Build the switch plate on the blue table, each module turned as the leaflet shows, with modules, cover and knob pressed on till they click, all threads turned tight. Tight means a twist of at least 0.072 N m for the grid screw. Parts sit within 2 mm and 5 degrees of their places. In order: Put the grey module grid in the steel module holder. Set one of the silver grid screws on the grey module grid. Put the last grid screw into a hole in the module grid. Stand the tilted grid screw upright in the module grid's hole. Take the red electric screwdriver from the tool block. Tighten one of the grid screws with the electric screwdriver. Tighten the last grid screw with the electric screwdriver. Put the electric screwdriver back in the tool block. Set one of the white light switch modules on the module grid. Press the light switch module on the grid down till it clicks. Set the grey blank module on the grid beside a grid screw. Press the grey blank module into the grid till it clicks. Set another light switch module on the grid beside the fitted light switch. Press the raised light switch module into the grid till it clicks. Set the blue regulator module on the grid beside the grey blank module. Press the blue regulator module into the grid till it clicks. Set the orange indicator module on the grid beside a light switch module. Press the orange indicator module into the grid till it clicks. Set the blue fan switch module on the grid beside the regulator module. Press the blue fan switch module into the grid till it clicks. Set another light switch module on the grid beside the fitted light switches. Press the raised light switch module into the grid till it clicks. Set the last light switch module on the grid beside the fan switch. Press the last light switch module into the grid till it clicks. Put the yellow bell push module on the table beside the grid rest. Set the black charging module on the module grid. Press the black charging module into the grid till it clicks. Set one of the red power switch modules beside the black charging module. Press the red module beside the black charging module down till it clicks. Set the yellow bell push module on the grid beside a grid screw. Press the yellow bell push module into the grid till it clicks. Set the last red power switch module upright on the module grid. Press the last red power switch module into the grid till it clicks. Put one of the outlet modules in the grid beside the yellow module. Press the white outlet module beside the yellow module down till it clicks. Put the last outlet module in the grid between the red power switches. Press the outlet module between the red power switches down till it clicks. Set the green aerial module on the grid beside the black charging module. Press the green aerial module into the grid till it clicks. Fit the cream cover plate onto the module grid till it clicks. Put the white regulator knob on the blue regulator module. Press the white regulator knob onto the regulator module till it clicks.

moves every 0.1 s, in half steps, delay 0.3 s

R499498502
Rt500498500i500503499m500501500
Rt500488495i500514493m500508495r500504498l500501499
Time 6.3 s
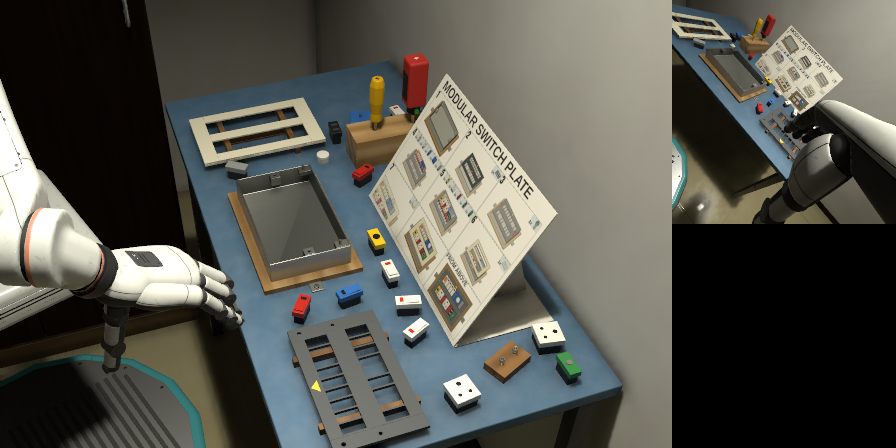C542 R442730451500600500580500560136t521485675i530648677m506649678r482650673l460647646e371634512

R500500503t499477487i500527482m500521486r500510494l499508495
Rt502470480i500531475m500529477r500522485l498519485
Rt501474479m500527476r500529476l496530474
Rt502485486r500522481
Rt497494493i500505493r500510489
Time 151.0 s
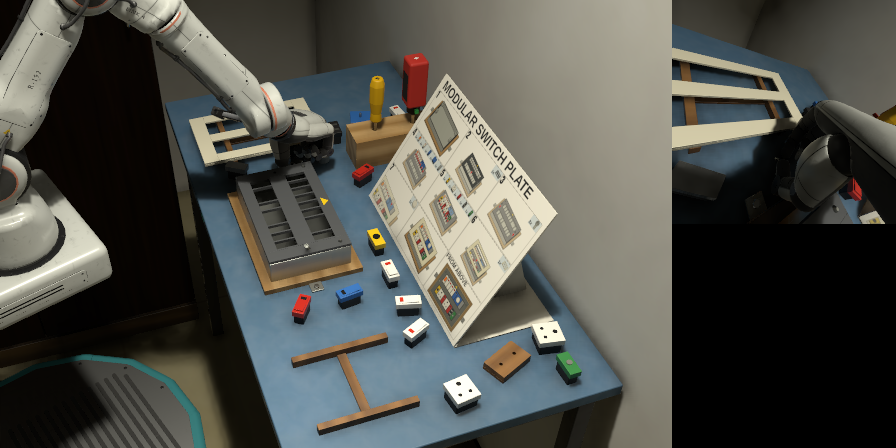C542 R480791616502600504548496588000t525555655i526579657m509561606r486557594l470556585e408648555

Rt500501499i500499499
Rt500502498i500497498m500500496r500500497l501500497
Rt500502498m500499495r500500496
Rr500500496l501501496
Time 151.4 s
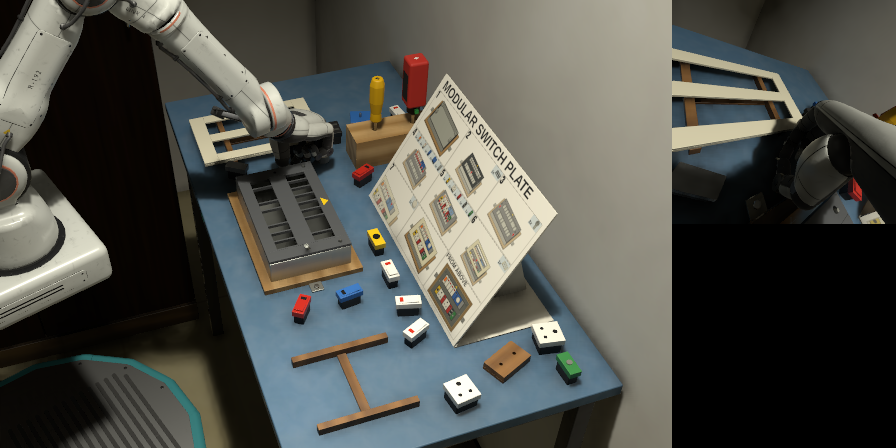C542 R480791616502600504548495588000t524557655i527575657m509561606r486557594l470556585e408648555

Rm500500495r500500496l501501496
R500496497m500500495r500500496
R498494499r500501496l500501497
R500490500t501503499m500500496r500501496l500501497
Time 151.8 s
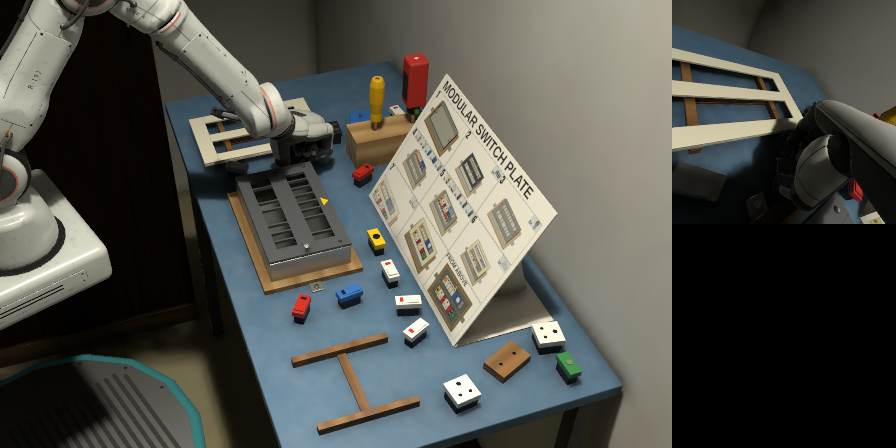C542 R480791616502600504548496588000t524557654i527575656m509561600r486557589l470556580e408648555

R500486500
R498482499m500501497r500501497l500501497
R497480498
R498480499m500501498r499502498
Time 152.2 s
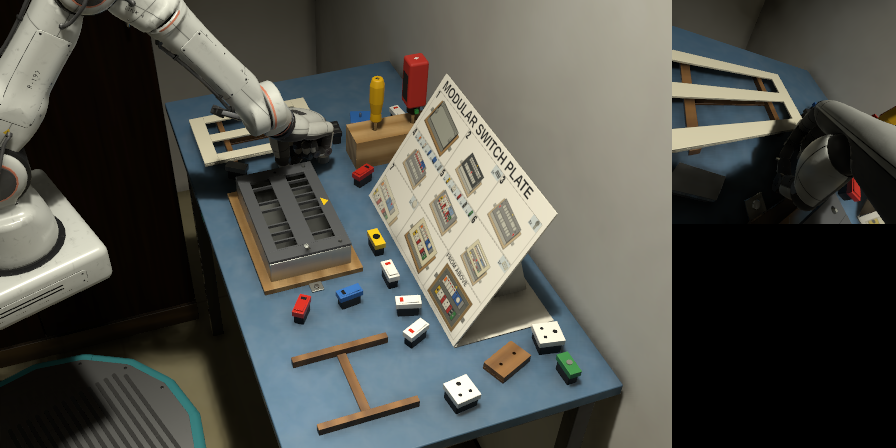C542 R480790616502600504548495588000t525557654i527575656m509561595r486558584l470558576e407647554

R500480500
R498480499
R498480499
R500478497
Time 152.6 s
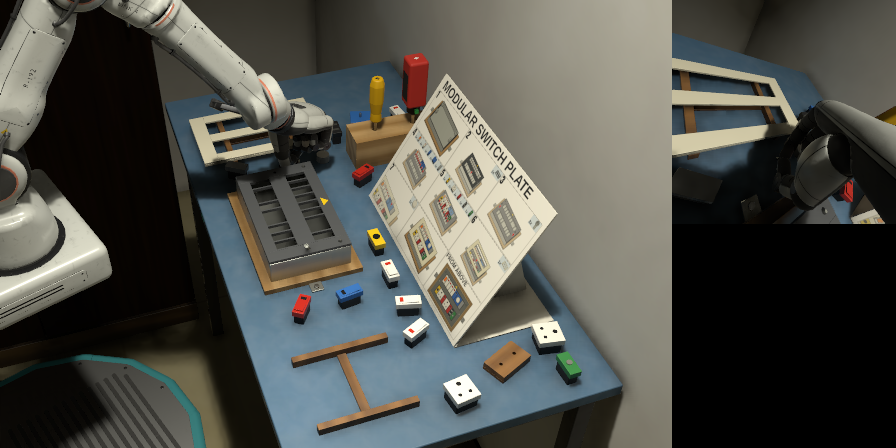C542 R480786616502600504548495588000t525557654i527575656m509562592r486559582l469558574e405646553

R500480497
R498488499
hold
hold
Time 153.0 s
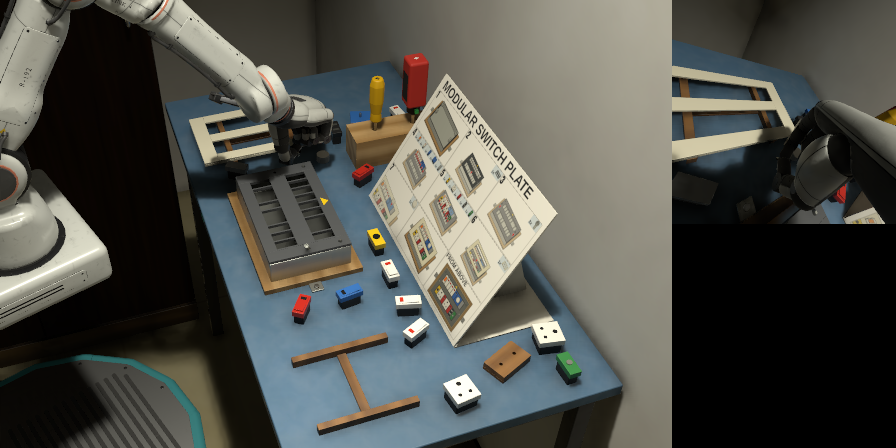C542 R480782616502600504548495588000t525557654i527575656m509562592r486559582l469558574e402644552

hold
R500496497499500502500
R500494497496498502500
R500494497494498501500
R498496496494498501500
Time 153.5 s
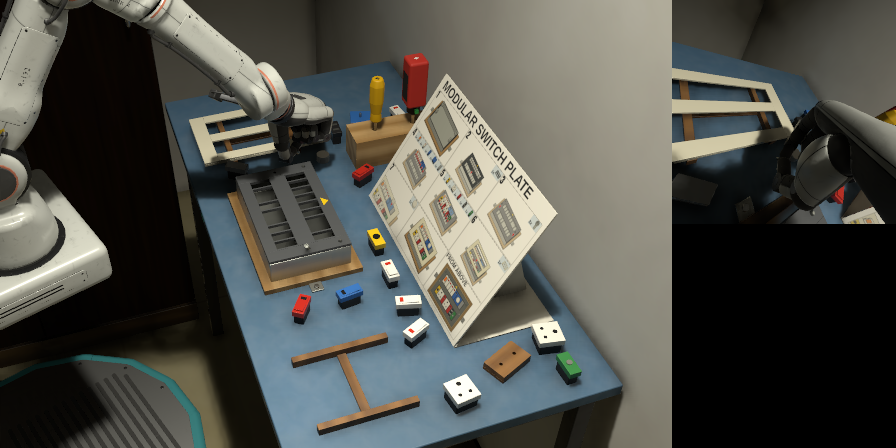C542 R480781616502600504548496588000t525557654i527575656m509562592r486559582l469558574e402644552

R498494496493498503500
R500492497492498501500
R500492497490498503500
R499494494490498503500
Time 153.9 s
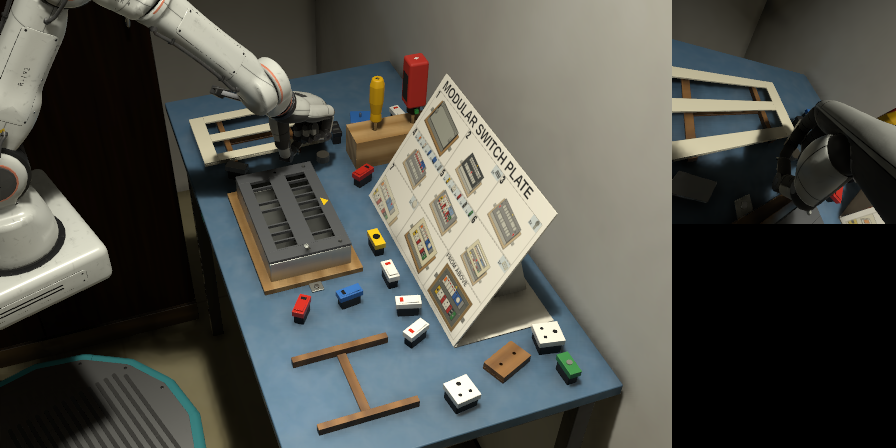C542 R480781615500600500547500588000t525557654i527575656m509562592r486559582l469558574e402644552

R499492494489498502500
R499490494488500503500
R499490494485500504500
R500490493483500503500
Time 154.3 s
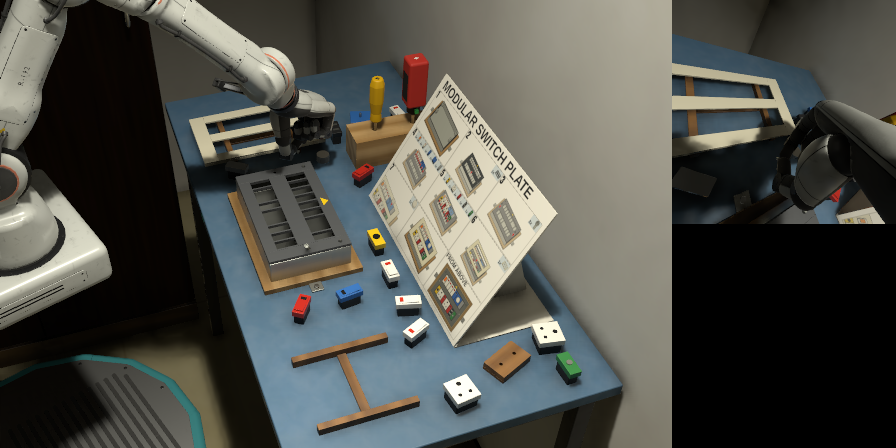C542 R480779614499600493545507589000t525557654i527575656m509562592r486559582l469558574e401644553

R500488493483502503500
R500488493483504503500
R499488492482506501500
R498486489480508500500
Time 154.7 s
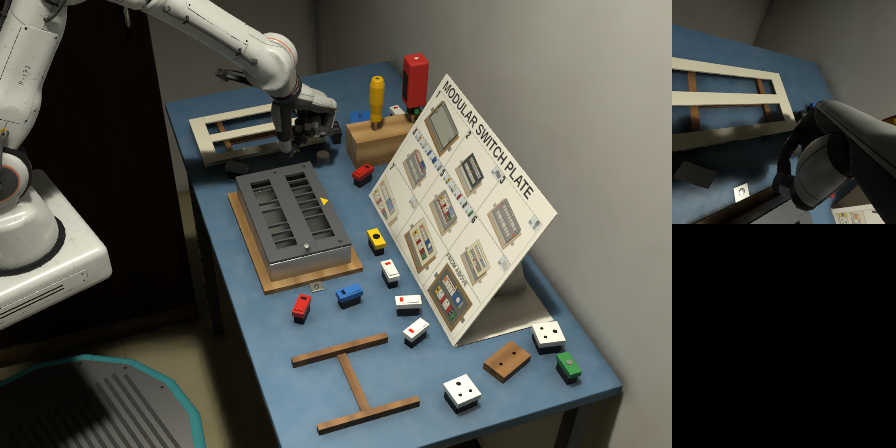C542 R480778612496598482545518587000t525557654i527575656m509562592r486559582l469558574e401644555

R498484489478510499500
R498484489478510499500
R497486488478512496500
R498486486479514495500
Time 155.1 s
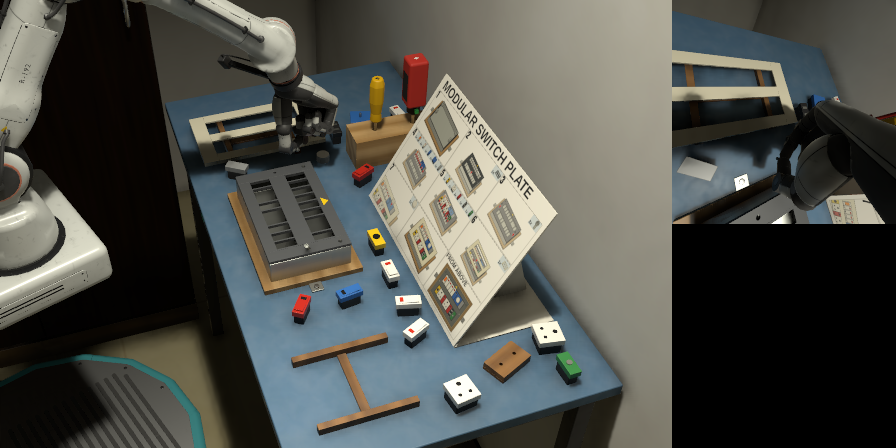C542 R480775610493595469550530582000t525557654i527575656m509562592r486559582l469558574e400644557

R496486485480516490500
R493486485481516489500
R491488486481514486500
R493488485480514483500
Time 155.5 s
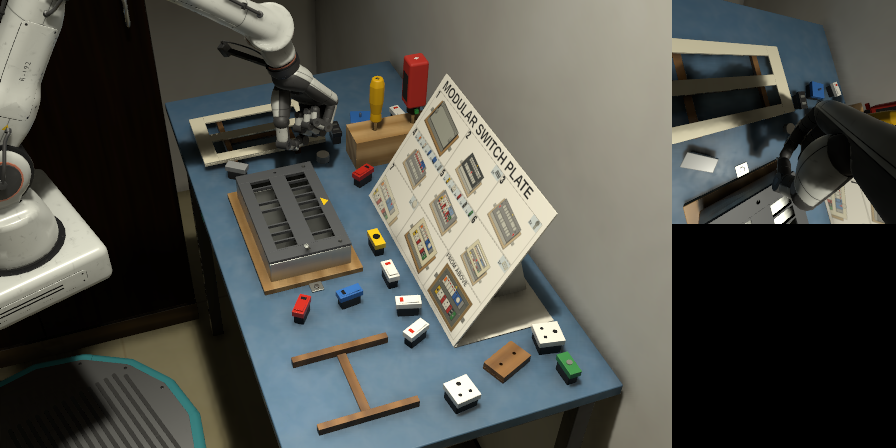C542 R480772606492589456559540571000t525557654i527575656m509562592r486559582l469558574e398643559

R491490486481512481500
R489490485481510479500
R486492485480508476500
R488494486482504474500
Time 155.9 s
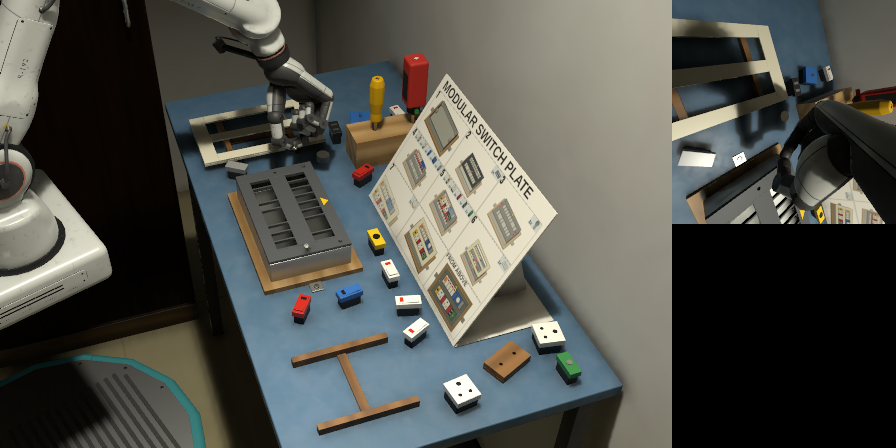C542 R479769602496584445571541557000t525557654i527575656m509562592r486559582l469558574e394643561

R485496487481500471500
R485496487480496470500
R484498488481494471500
R482502487481490471500
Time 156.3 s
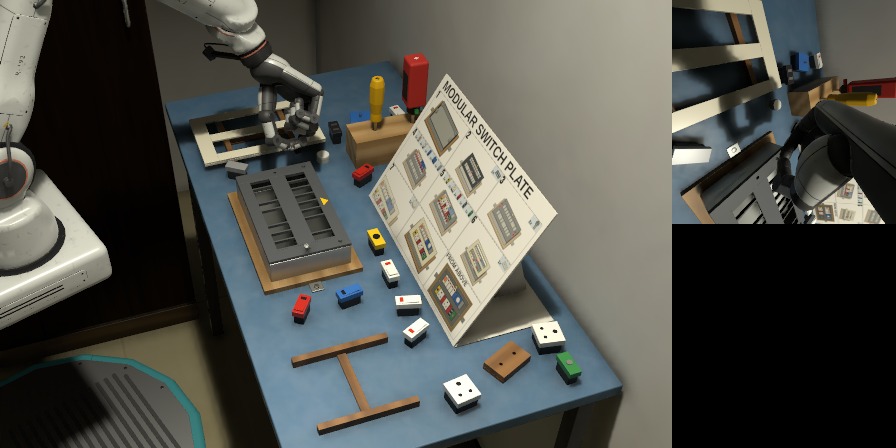C542 R478767599507576435581534548000t525557654i527575656m509562592r485559582l469558574e390642564

R482502487481488471500
R484502488481486471500
R487504488482484474500
R485506487482484477500
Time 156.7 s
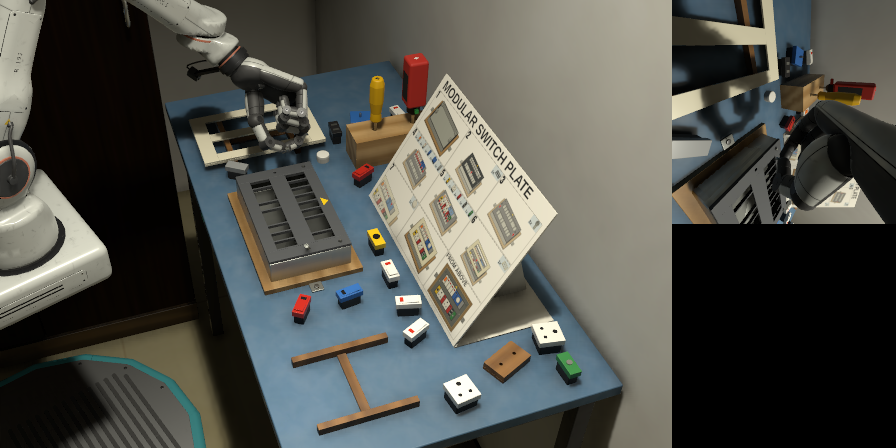C542 R476766596527563427584521549000t525557654i527575656m509562592r485559582l469558574e387642567

R485506487484484478500
R485506489485482479500
R488506489486484482500
R490504490487486483500
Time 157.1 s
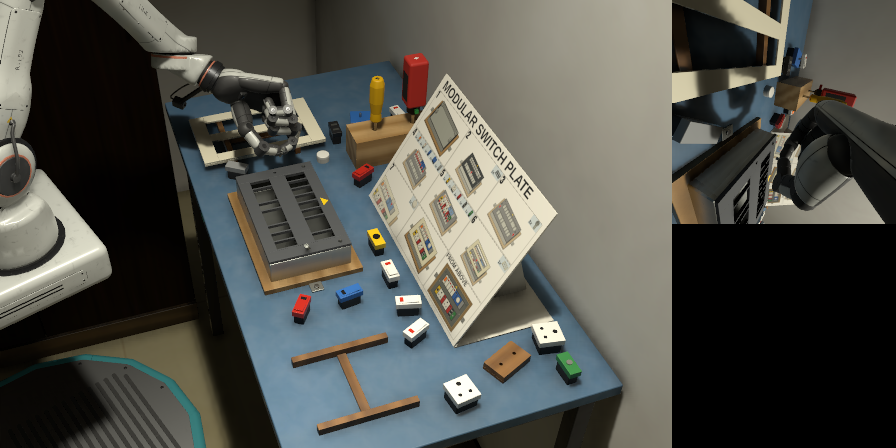C542 R475765595546548425581511557000t525557654i527575656m509562592r485559582l469558574e385643571

R491504489489486485500
R491504489489488487500
R493504490491490489500
R493504493491490489500
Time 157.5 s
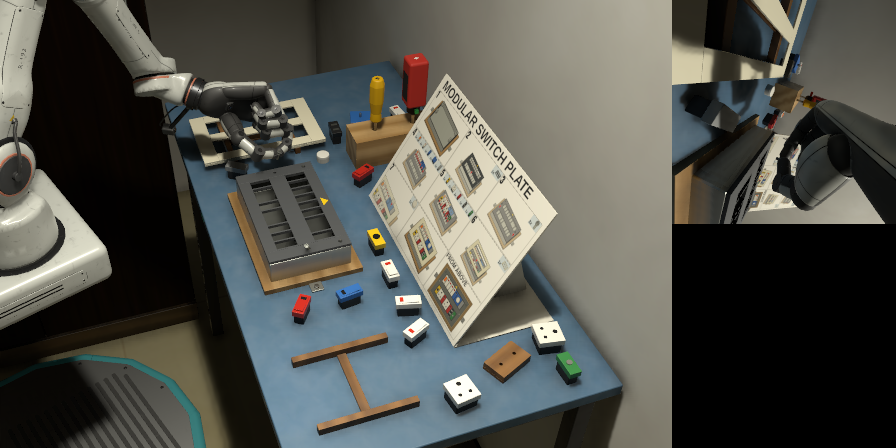C542 R474765594561534428575506566000t525557654i527575656m509562592r486559582l469558574e386646575

R493504493493490490500
R495502494494492491500
R496502492495492494500t499503499m500501499r500501499
R496502495495494494500
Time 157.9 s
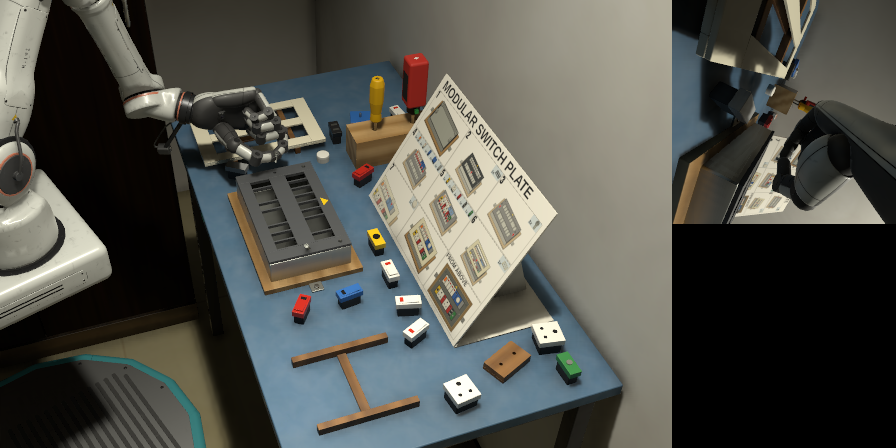C542 R473766593569524432569503572000t525557654i527575656m509562592r485559582l469558574e387648578

R496500495496496495500
hold
R500498497500500500500
hold
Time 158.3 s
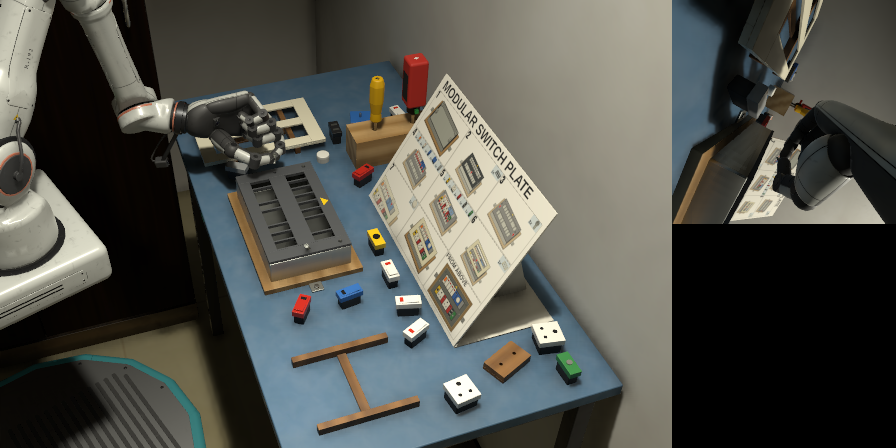C542 R472766592574518435565503576000t524557654i526575656m509563591r486560581l469558574e388650580

hold
R501500498502500501500
R501504498503500502500
R500506497505502504500
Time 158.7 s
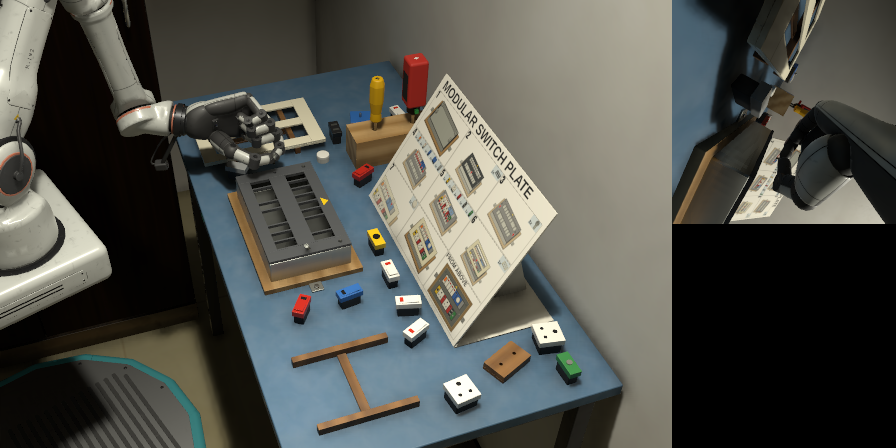C542 R472766592574518436565503576000t524558654i526575656m509563591r486560581l469558574e388650580

R500506497505500506500
R500506497505500506500
R501506496506500505500
R501506498506500505500
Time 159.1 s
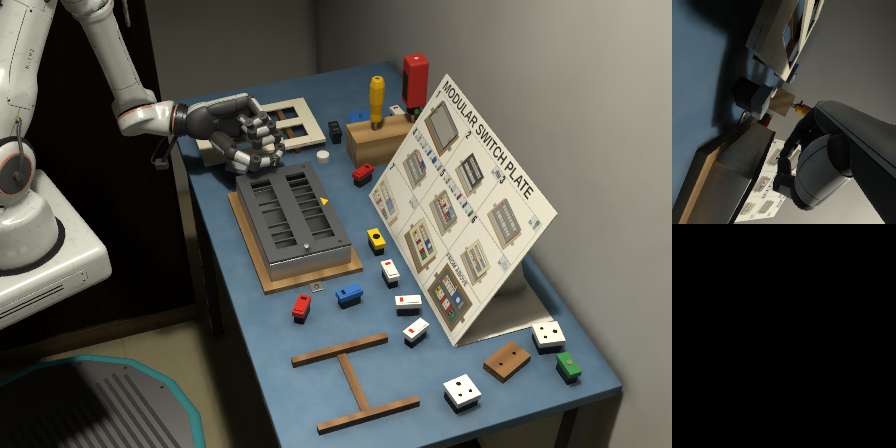C542 R472767592574522436565502576000t524558654i526575656m509563591r486560581l469558574e388649580

R500504497505500506500
R500504497505500506500
R500502497
R498502499502500501500
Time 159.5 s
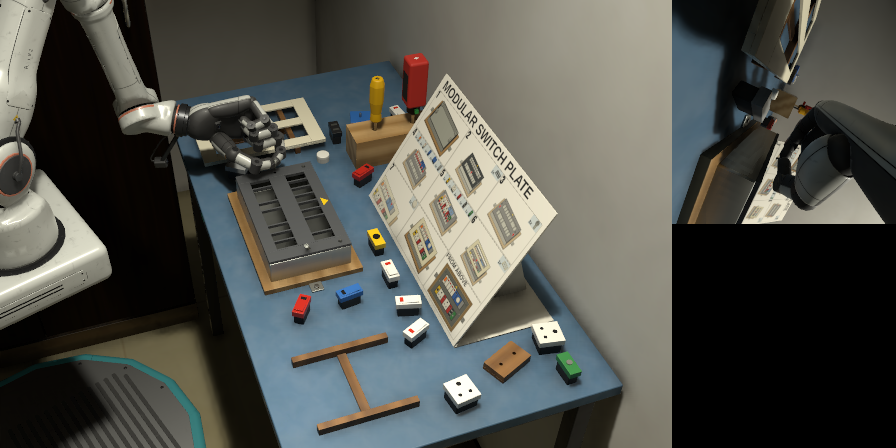C542 R472769592572527437565502576000t524558654i526575656m509563591r486560581l469558574e388648578

hold
hold
R501498498
hold
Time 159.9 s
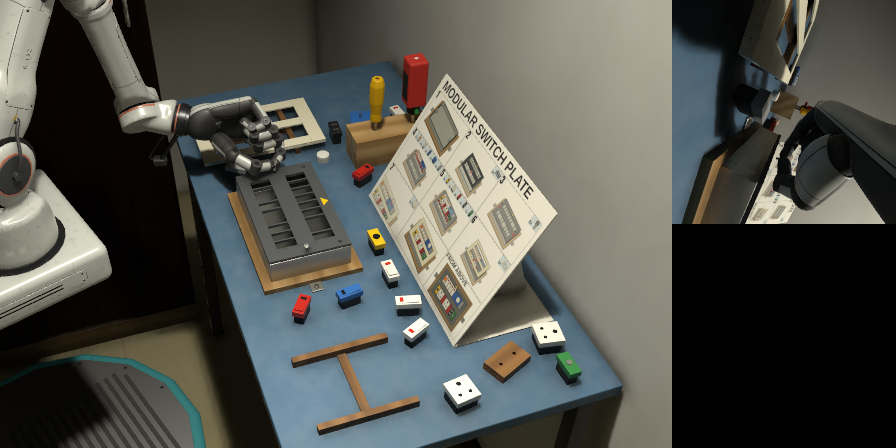C542 R472770592572530437565502576000t524558654i526575656m509563591r486560581l469558574e388648577

hold
R500500497
R500504497
R500504497
R498502499
R498502499
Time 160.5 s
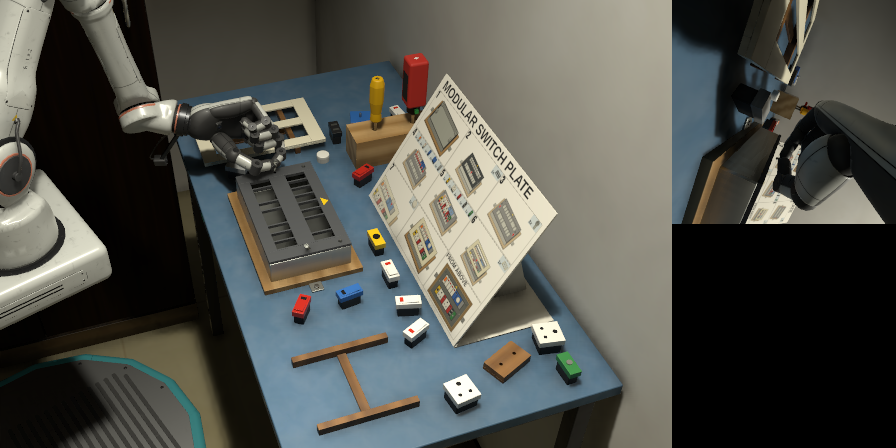C542 R472770592572530437565502576000t524558654i526575656m509563591r486560581l469558574e388648578

R500502497
R500502497
R500502497
hold
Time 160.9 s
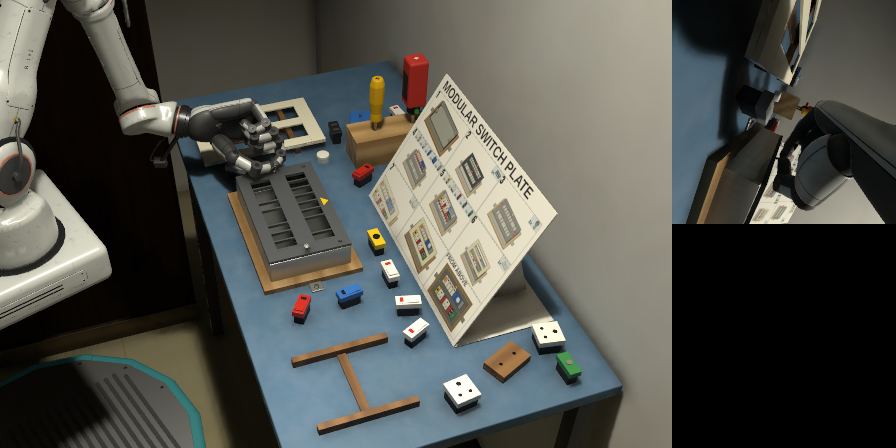C542 R472771592572530437565502576000t524558654i526575656m509563591r486560581l469558574e388649578

hold
R498500499
hold
hold
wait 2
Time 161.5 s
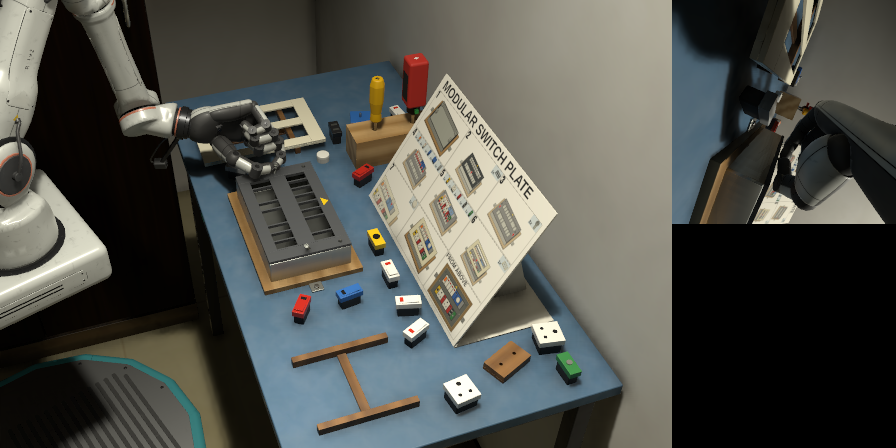C542 R472772592572530437565502576000t524558654i526575656m509563591r486560581l469558574e389649579

R501500498
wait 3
R500500497
hold
hold
R500498497t500502499
Rt500501499i500498499m500499502r500500502l501500501
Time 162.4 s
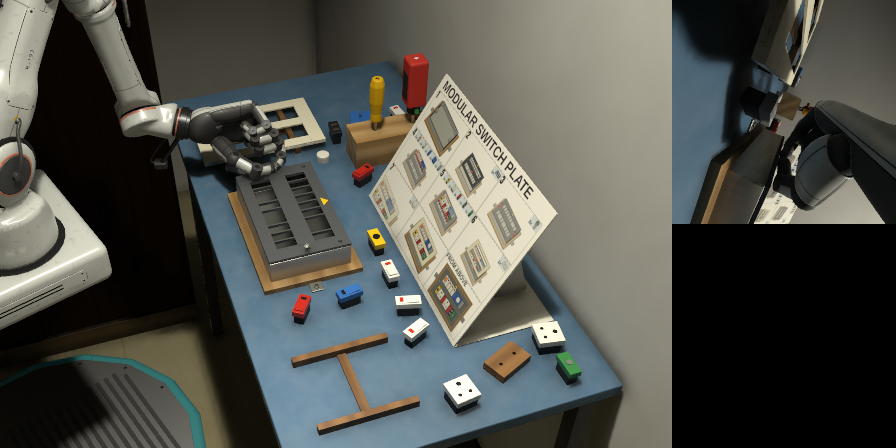C542 R472772592572530437565502576000t524558654i526575656m509563591r486560581l469558574e389649579

Rm500499503r500499503l501499502
Rm500499504r500499503l501499503
Rr500499502
Rt500501500i500499500m500500501r499500500l500500501
Rt500501500i500499500m500500498r500501498l500501498
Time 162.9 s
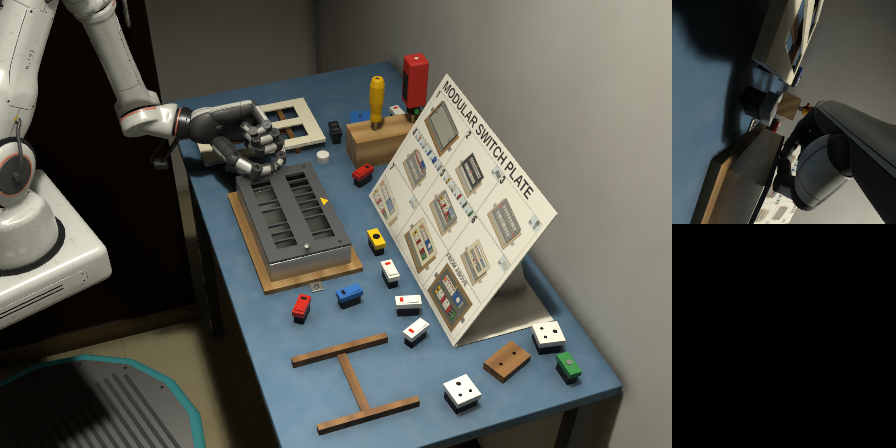C542 R472772592572530437565502576000t524557654i526575656m509562594r486559584l470558576e389649579

Rt500499500i500501500r500501498
Rt500498500i500502500
Rt500497500i500503500
Rt500495500i499505500m500500501r500499501l500499501
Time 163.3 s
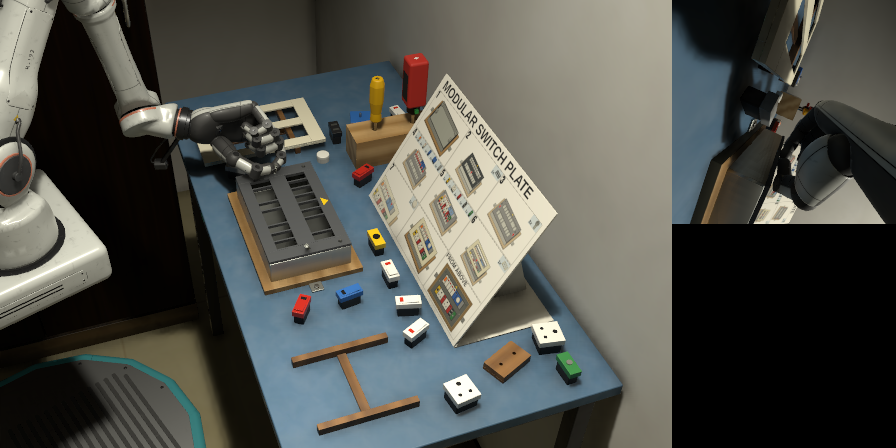C542 R472772592572530437565502576000t524557654i526575657m510562594r486560583l469558575e389649579

Rt500490500i498512500m500500506r500498504l501498504
Ri498512500m499500507r500498507l501498505
Ri499507500m499500507r500499506l500500504
Rm499500506r500499506l500500504
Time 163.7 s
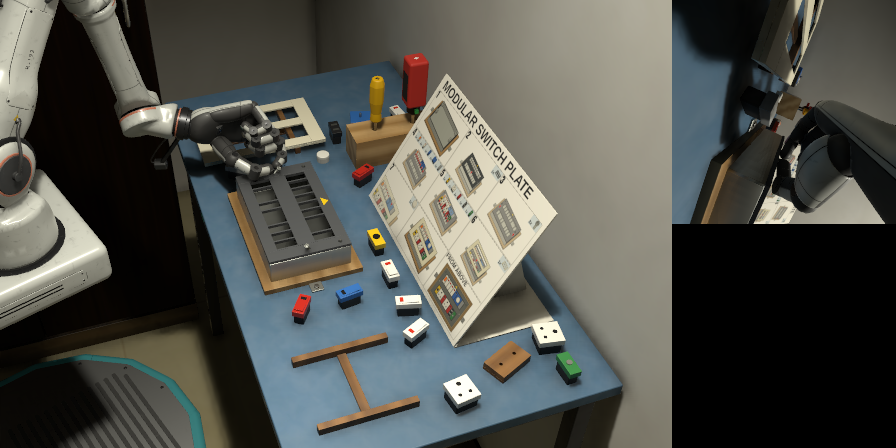C542 R472772592572530437565502576000t524551654i526582657m510562595r486559584l469557576e389649579

Rm500500503r500500503
Rt501499500m500500503r500500503
Rm500500502l501500502
Rm500500502
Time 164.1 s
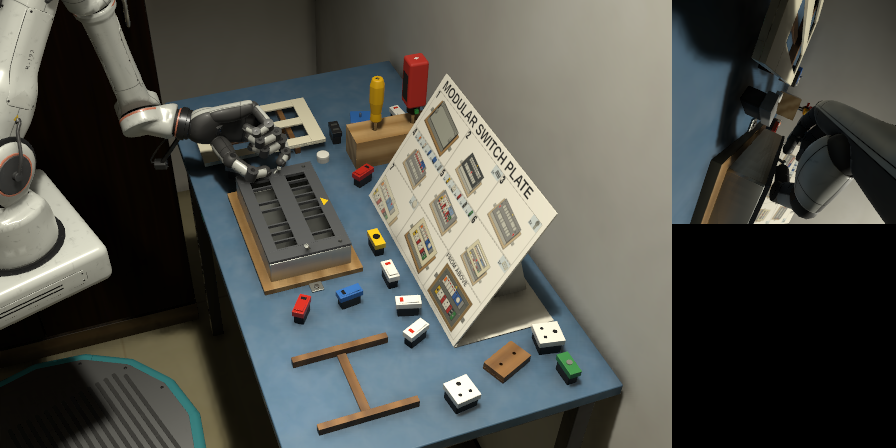C542 R472772592572530437565502576009t524545654i525589657m509561603r486557592l469556582e389649579

Rl501499502
Rm500501501
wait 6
R501496496507500507500
R504494495512500514500
R506492495516498519500
